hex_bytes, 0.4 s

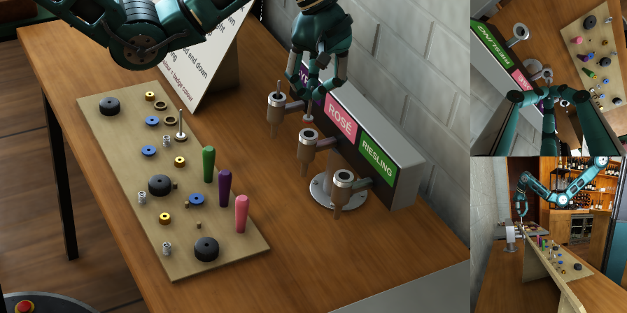R 160 749 1025, -1 100 0, -83 -1 56, 0, tips 0 -8 152, 8 5 152, -7 4 152. Base. Camera 1010, 3 66 75, 100 -4 0

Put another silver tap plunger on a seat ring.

80B7C785080580780FFFF800800800800800800800800800800800800
